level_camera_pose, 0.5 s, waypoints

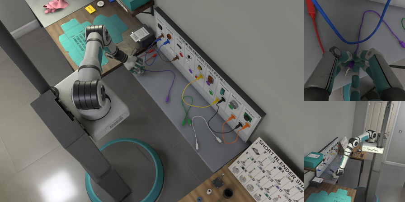R -178 1657 1081, 69 72 -9, -34 21 -92, 7, tips 0 -10 142, 7 -3 140, 5 8 141, -5 13 143, -12 -9 143. Base. Camera 1692, -6 89 45, 100 7 0
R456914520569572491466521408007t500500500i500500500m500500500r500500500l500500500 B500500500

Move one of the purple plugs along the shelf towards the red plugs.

R455917520568572492466521408000t500509494i487505490m491487490r504479487l518515485
